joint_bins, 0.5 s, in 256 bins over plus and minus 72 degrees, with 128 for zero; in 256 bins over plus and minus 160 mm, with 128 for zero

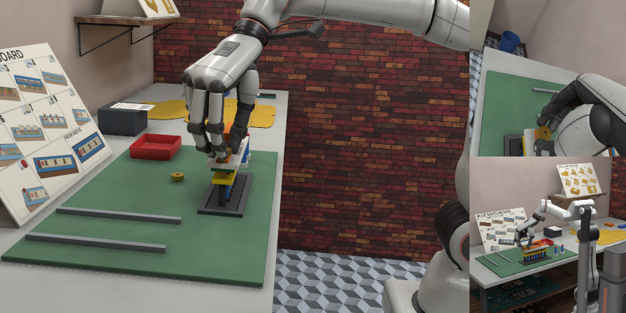R joints 3 -4 89 6 89 -88, 542 102 132, 1 0 -100, 57 82 0, 20, tips 21 45 176, 34 85 178, 9 86 178, -15 59 86, -31 57 78. Torso joints 196. Base. Camera 439 895 368, 10 -95 -30, -99 -12 4

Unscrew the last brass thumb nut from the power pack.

126 124 132 127 119 145 40 129 122 129 128 131 128 128 132 129 128 128 129 127 128 128 128 128 128 128
